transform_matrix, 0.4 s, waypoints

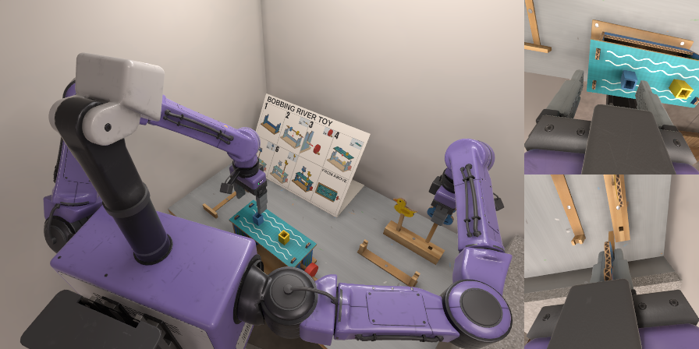R 477 -523 192, 1 0 -100, 93 -38 1, 10. L 382 -29 187, 0 0 -100, -38 -93 0, 77. Base. Camera -171 -330 898, 65 30 -70, 36 -93 -7
right matrix: 0.379 0.925 0.006 0.477 0.925 -0.379 -0.001 -0.523 0.001 0.006 -1.000 0.192; gripper: 0.010
left matrix: 0.925 -0.379 0.001 0.382 -0.379 -0.925 -0.003 -0.029 0.002 0.002 -1.000 0.187; gripper: 0.077
base: 0.000 0.000 0.000

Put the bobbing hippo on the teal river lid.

right matrix: 0.378 0.926 -0.002 0.426 0.926 -0.378 0.001 -0.439 0.000 -0.002 -1.000 0.256; gripper: 0.000
left matrix: 0.932 -0.363 0.001 0.449 -0.363 -0.932 -0.003 0.061 0.002 0.002 -1.000 0.191; gripper: 0.094
